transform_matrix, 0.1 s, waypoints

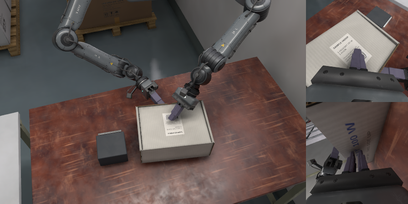R 523 -25 82, 83 51 -22, -26 1 -97, 12. L 629 4 135, 40 -59 -70, -83 -56 -1, 0. Base. Camera 1238 -159 1102, -58 8 -81, 14 99 0
right matrix: 0.492 -0.257 0.832 0.523 -0.860 0.006 0.510 -0.025 -0.136 -0.966 -0.218 0.082; gripper: 0.012
left matrix: 0.381 -0.831 0.405 0.629 -0.586 -0.556 -0.590 0.004 0.715 -0.013 -0.699 0.135; gripper: 0.000
base: 0.000 0.000 0.000

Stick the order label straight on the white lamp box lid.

right matrix: 0.488 -0.263 0.833 0.523 -0.862 0.003 0.506 -0.024 -0.136 -0.965 -0.225 0.082
left matrix: 0.388 -0.834 0.392 0.608 -0.591 -0.551 -0.589 0.005 0.707 -0.003 -0.707 0.130
